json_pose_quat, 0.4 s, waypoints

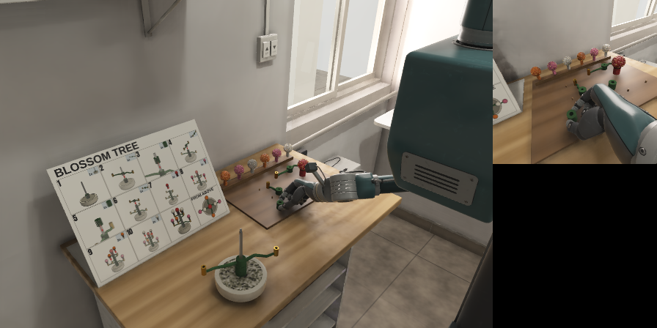R 484 -115 25, 49 52 -70, 73 -69 0, 8, tips 15 30 124, 15 62 125, 7 44 71, -10 40 63, -21 39 56. Camera -97 619 703, 61 -61 -50, -70 -71 1
{"arm": {"position": [0.484, -0.115, 0.025], "rotation": [0.153, -0.847, -0.366, -0.353], "gripper": 0.008, "thumb": [0.015, 0.030, 0.124], "index": [0.015, 0.062, 0.125], "middle": [0.007, 0.044, 0.071], "ring": [-0.010, 0.040, 0.063], "little": [-0.021, 0.039, 0.056]}}

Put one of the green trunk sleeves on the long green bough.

{"arm": {"position": [0.476, -0.092, 0.070], "rotation": [0.158, -0.843, -0.377, -0.351], "gripper": 0.000, "thumb": [0.015, 0.034, 0.123], "index": [0.016, 0.058, 0.124], "middle": [0.007, 0.044, 0.067], "ring": [-0.009, 0.041, 0.060], "little": [-0.021, 0.040, 0.054]}}
